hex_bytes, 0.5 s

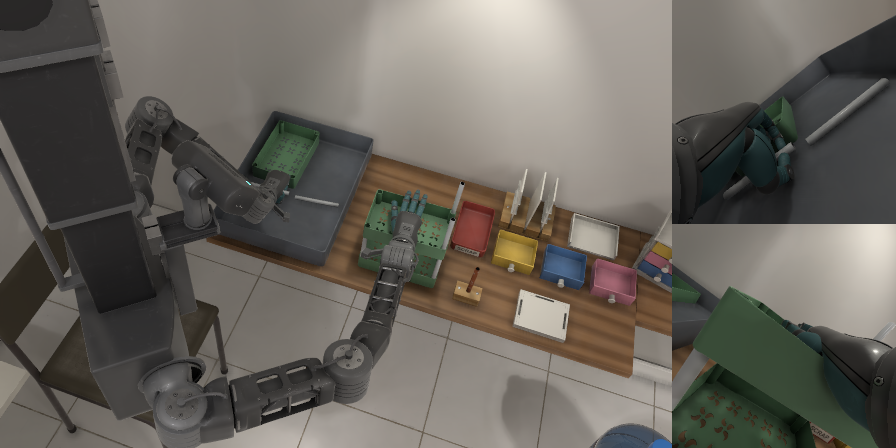R 274 1389 1071, 18 85 49, 24 -52 82, 29, tips 55 104 75, 27 144 96, 4 153 102, -18 146 97. L -64 1488 1273, 9 90 42, -30 43 -85, 0, tips 18 -35 106, 19 -55 108, 7 -45 63, -11 -43 56. Base. Camera 1500, 5 79 61, 100 -6 0

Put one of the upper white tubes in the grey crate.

800800800800800800D848008008007F87F380C8008008008017F880280480D824800800800E547D892D86E7C76B789B8007FC8177FA80A818800800800
